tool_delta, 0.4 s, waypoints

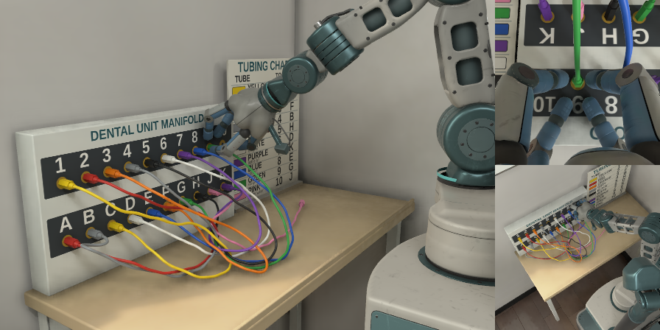R -65 187 1056, -66 57 48, -74 -58 -34, 31, tips 0 -28 158, 27 0 158, 0 22 157, -22 0 156. Camera 1212, 0 23 97, 100 1 0

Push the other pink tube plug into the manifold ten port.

R471458451509493511503t500502500i499500499m500505501r495500501
